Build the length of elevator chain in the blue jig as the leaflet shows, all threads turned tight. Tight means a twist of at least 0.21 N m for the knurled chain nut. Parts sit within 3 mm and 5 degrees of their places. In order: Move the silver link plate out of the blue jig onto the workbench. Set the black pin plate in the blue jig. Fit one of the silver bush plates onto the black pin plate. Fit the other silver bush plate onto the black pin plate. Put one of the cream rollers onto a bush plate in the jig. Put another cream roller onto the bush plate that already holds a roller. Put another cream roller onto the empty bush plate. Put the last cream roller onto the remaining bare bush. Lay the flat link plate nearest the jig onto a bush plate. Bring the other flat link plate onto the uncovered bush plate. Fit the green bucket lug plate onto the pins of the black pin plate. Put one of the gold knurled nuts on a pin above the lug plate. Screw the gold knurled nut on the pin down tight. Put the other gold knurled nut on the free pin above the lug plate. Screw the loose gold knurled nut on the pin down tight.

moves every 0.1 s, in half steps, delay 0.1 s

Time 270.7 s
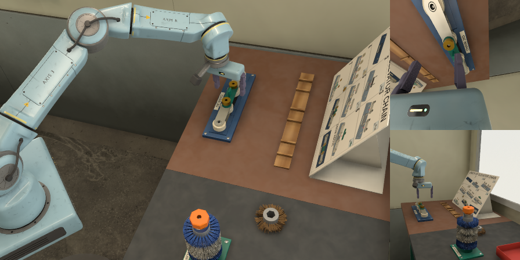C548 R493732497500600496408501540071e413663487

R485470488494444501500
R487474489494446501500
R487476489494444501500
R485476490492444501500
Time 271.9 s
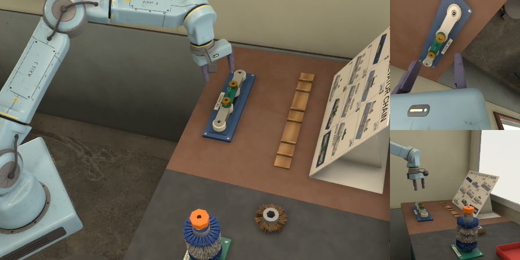C548 R487720492506599488411499455071e404653487

hold
hold
hold
hold
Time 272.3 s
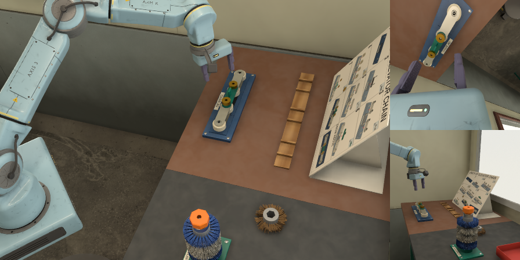C548 R487720492506599488411499455071e404653487

hold
hold
hold
hold
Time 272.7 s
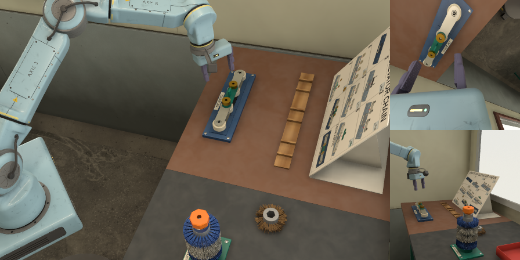C548 R487720492506599488411499455071e404653487

done
